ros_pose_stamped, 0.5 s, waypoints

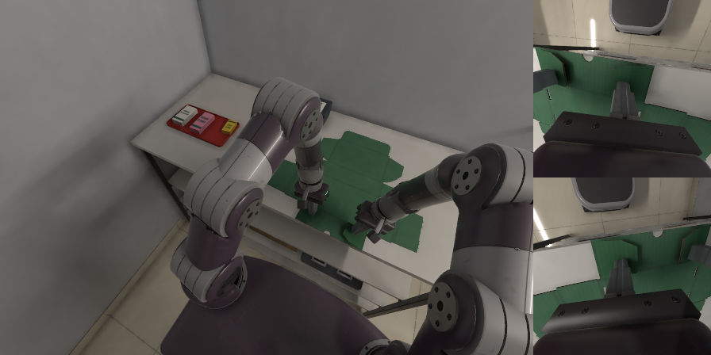R 401 -73 23, -7 24 -97, -7 97 24, 0. L 398 74 24, -8 -24 -97, 7 97 -24, 0. Base. Head 29 54. Camera 7 35 719, 51 28 -81, 48 -88 0
right_pose: {position: {x: 0.4010, y: -0.0730, z: 0.0231}, orientation: {x: 0.041, y: -0.991, z: -0.120, w: 0.032}}
right_gripper: {position: 0.0000}
left_pose: {position: {x: 0.3984, y: 0.0738, z: 0.0241}, orientation: {x: -0.040, y: -0.991, z: 0.122, w: 0.034}}
left_gripper: {position: 0.0000}
base: {forward: 0.0000, left: 0.0000, turn_left: 0.000}
head: {pan: 0.499, tilt: 0.950}

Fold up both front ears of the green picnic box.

right_pose: {position: {x: 0.4152, y: -0.1421, z: 0.0890}, orientation: {x: 0.030, y: -0.999, z: -0.019, w: 0.017}}
right_gripper: {position: 0.0003}
left_pose: {position: {x: 0.4109, y: 0.1433, z: 0.0885}, orientation: {x: -0.032, y: -0.999, z: 0.016, w: 0.021}}
left_gripper: {position: 0.0003}
head: {pan: 0.499, tilt: 0.951}
